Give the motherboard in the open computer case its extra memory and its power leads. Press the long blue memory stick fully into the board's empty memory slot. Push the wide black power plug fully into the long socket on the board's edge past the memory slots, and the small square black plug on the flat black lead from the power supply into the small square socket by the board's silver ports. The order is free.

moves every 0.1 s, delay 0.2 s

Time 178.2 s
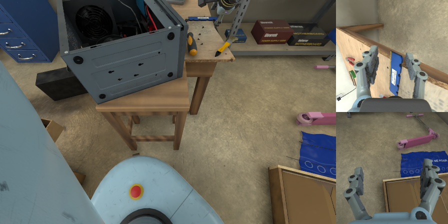C559 R623590263543553573590479462104e544545164 L554583424502573568500568427055e503512331

L500499500502500500495
L500499499505500500488
L500499499505500500500
L500499499504500500488
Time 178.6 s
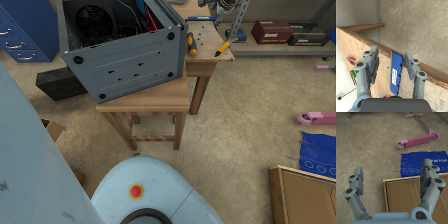C559 R623590263543553573590479462104e544545164 L554583424502571571500571429044e503513329

L500498500
L500499499
L500497500
hold
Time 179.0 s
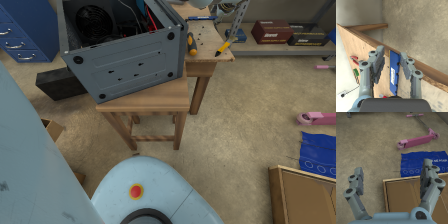C559 R623590263543553573590479462104e544545164 L554582424502568573500573432032e502515328

hold
hold
hold
L500501499
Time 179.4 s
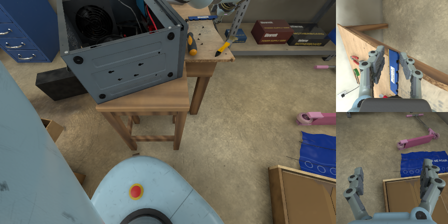C559 R623590263543553573590479462104e544545164 L554582424502568573500573432032e502516328

L500503497
L500505497
L500506497
hold
hold
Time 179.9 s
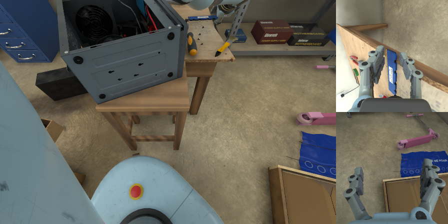C559 R623590263543553573590479462104e544545164 L554584423502568573500573432032e502516328

hold
L500500500500500500480
hold
hold
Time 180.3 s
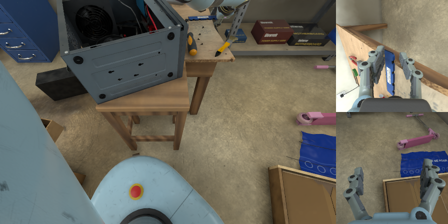C559 R623590263543553573590479462104e544545164 L554584423502568573500573432030e502516328

hold
hold
hold
hold
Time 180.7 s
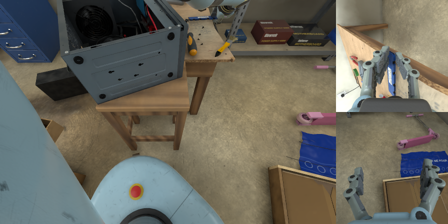C559 R623590263543553573590479462104e544545164 L555584423502568574500574432013e502515328

L499502499499500500494
R500499500 L499502499499500500494
L499502499500500500494
L499504498499500500495
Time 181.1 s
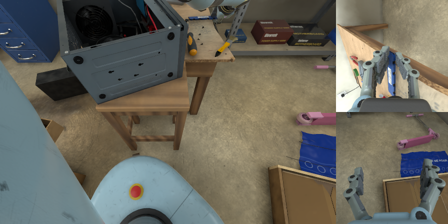C559 R623590263543552573590479462104e544545164 L555583424502567574499574433010e502516328

hold
hold
L498505497
L499504498
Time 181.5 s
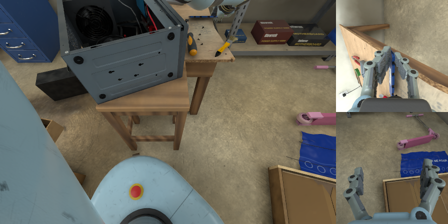C559 R623590263543552573590479462104e544545164 L555582424502567574499575433006e502516327

L499501500
L499498501
L499495503
L499491503
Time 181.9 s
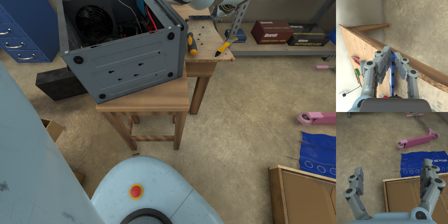C559 R623590263543553573590479462104e544545164 L554582424502568573499573432006e502516327

L500490503
hold
hold
hold
